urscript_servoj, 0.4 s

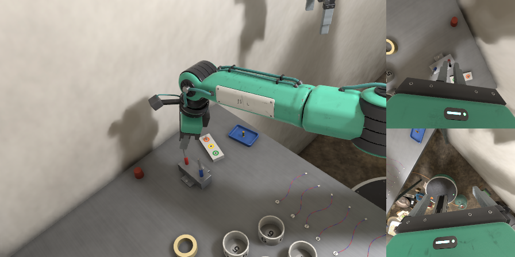R joints -27 133 43 124 -54 76 -125, 435 -249 300, 0 0 -100, 0 -100 0, 110. L joints 96 -5 -111 38 99 -68 41, 824 -30 126, 30 -2 -95, -4 -100 1, 15. Torso joints 644. Camera 764 568 818, 3 -68 -73, -99 7 -11
servoj([-0.4711, 2.3130, 0.7546, 2.1674, -0.9512, 1.3272, -2.1783]) # right
rq_move(0) # right
servoj([1.6673, -0.0796, -1.9309, 0.6693, 1.7274, -1.1820, 0.7183]) # left
rq_move(219) # left
set_torso([0.644])

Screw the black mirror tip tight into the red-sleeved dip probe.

servoj([-0.4710, 2.3151, 0.7556, 2.1678, -0.9502, 1.3269, -2.1767]) # right
servoj([1.6264, -0.2335, -1.9561, 0.4141, 1.6826, -1.3351, 1.1813]) # left
